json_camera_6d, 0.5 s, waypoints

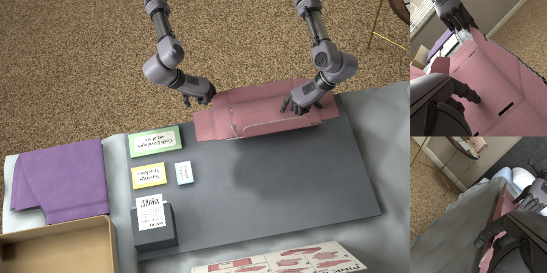R -12 -116 1756, 15 61 77, 98 -20 -3, 49, tips 15 3 124, 24 90 126, 5 43 74, -11 40 66, -27 37 60. L 309 -88 1723, 7 60 80, 99 -15 3, 76, tips 15 16 120, 26 -105 124, 5 -44 74, -11 -40 67, -27 -38 60. Base. Camera 2216, -9 -48 -87
{"right": {"position": [-0.012, -0.116, 1.756], "rotation": [-0.137, -0.763, 0.632, 0.979, -0.202, -0.032], "gripper": 0.049, "thumb": [0.015, 0.003, 0.124], "index": [0.024, 0.090, 0.126], "middle": [0.005, 0.043, 0.074], "ring": [-0.011, 0.040, 0.066], "little": [-0.027, 0.037, 0.060]}, "left": {"position": [0.309, -0.088, 1.723], "rotation": [-0.142, -0.784, 0.605, 0.987, -0.155, 0.032], "gripper": 0.076, "thumb": [0.015, 0.016, 0.120], "index": [0.026, -0.105, 0.124], "middle": [0.005, -0.044, 0.074], "ring": [-0.011, -0.040, 0.067], "little": [-0.027, -0.038, 0.060]}, "base": [0.000, 0.000, 0.000]}

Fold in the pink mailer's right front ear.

{"right": {"position": [0.035, -0.082, 1.718], "rotation": [-0.143, -0.789, 0.597, 0.977, -0.209, -0.043], "gripper": 0.049, "thumb": [0.015, 0.003, 0.124], "index": [0.025, 0.090, 0.126], "middle": [0.005, 0.043, 0.074], "ring": [-0.011, 0.040, 0.066], "little": [-0.027, 0.038, 0.060]}, "left": {"position": [0.312, -0.087, 1.736], "rotation": [-0.137, -0.786, 0.603, 0.985, -0.175, -0.005], "gripper": 0.060, "thumb": [0.015, 0.016, 0.120], "index": [0.024, -0.090, 0.127], "middle": [0.005, -0.044, 0.074], "ring": [-0.011, -0.040, 0.067], "little": [-0.027, -0.037, 0.060]}, "base": [0.000, 0.000, 0.000]}
